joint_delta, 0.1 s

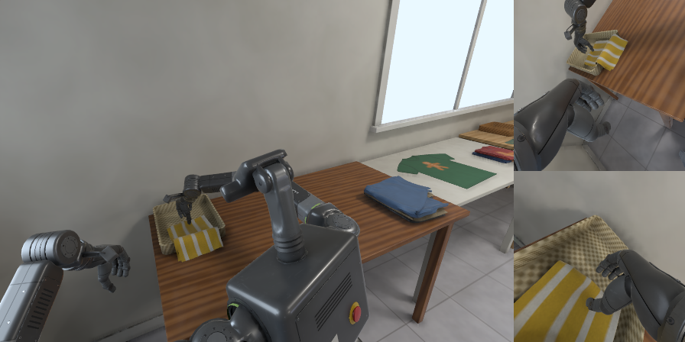R joints 115 16 -105 60 74 -62 60, 741 -99 44, 0 1 -100, 99 -13 0, 53, tips 15 13 125, 21 81 125, 4 80 125, -12 81 122, -28 83 109. L joints 114 74 -70 113 111 -78 -9, 453 267 173, 0 0 -100, -60 80 0, 34, tips 15 -22 124, 21 -71 125, 4 -71 125, -13 -72 122, -27 -74 109. Torso joints 128. Base. Camera -180 367 701, 64 -65 -41, -73 -69 -5

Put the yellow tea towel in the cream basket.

R503483501476506467527499t500499500i500500500m500500500r500501500l501500500 L500500500500500500500499t500500500i500500500m500500500r500500500l500500500 B500500500
